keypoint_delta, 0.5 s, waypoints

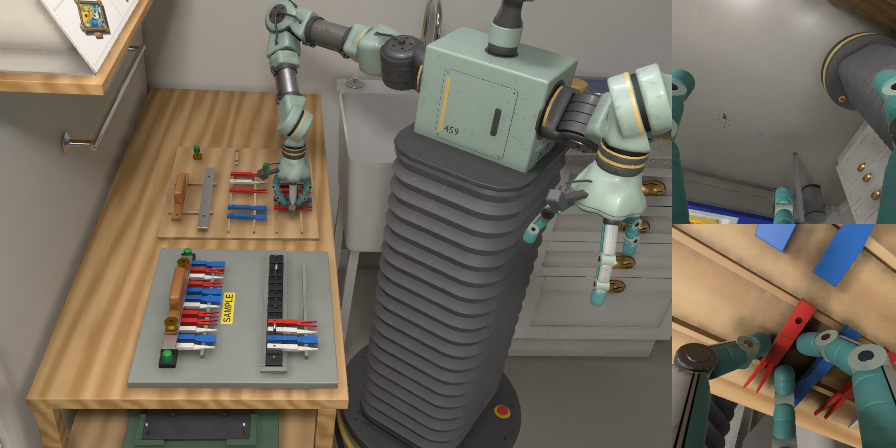R -48 988 1504, 0 100 0, -8 0 100, 25, tips 0 -21 147, 17 10 147, -17 10 146. L 390 558 756, 0 100 0, -81 0 59, 142, tips 0 82 147, 71 -41 147, -71 -41 147. Base. Camera 1818, 4 57 82, 100 -7 0

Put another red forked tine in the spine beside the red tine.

R500500500498500522502500478t500506500i494496500m506496500 L500500500500500500500500500 B500500500
